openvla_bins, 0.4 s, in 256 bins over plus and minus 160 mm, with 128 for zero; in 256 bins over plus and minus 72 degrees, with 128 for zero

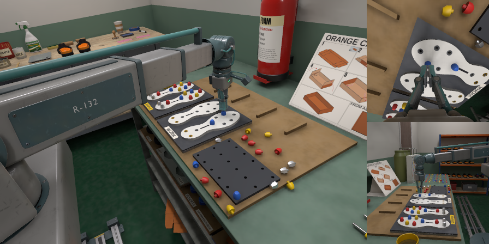R 155 -63 893, 12 83 54, -55 51 -66, 2. Base. Camera 525, -12 -83 -54

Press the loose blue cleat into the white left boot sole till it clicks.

129 131 130 128 128 128 0 128 128 128
